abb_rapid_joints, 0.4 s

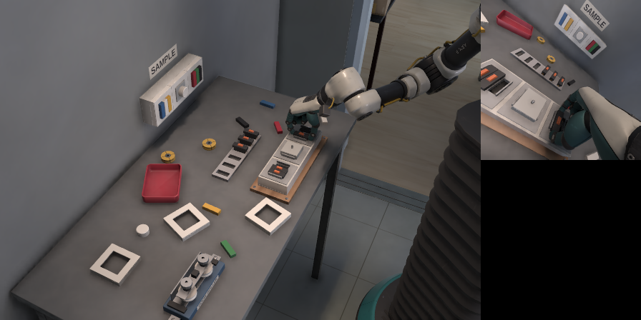R joints -12 32 115 -2 -83 65, 362 -434 63, 0 0 -100, 60 -80 0, 26, tips 15 17 125, 14 71 125, 7 45 62, -11 42 56, -22 42 51. Torso joints 440. Base. Camera 1017 541 1042, -31 -66 -68, -90 43 0
MoveAbsJ [-11.8,32.3,114.7,-1.9,-83.2,65.2], vmax, fine, tool0;
g_MoveTo 26.5;
Set_thumb [14.8,16.5,124.6];
Set_index [14.3,71.3,125.2];
Set_middle [6.7,44.7,62.4];
Set_ring [-10.5,42.5,55.9];
Set_little [-22.2,42.2,50.8];
Set_torso [440.4];
Set_base [0.0,0.0,0.0];

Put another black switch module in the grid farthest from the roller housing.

g_MoveTo 28.3;
Set_thumb [14.8,14.4,124.6];
Set_index [14.6,73.6,125.3];
Set_middle [6.7,44.7,62.3];
Set_ring [-10.3,42.4,56.1];
Set_little [-21.6,41.8,51.0];
Set_base [-0.1,0.0,0.0];
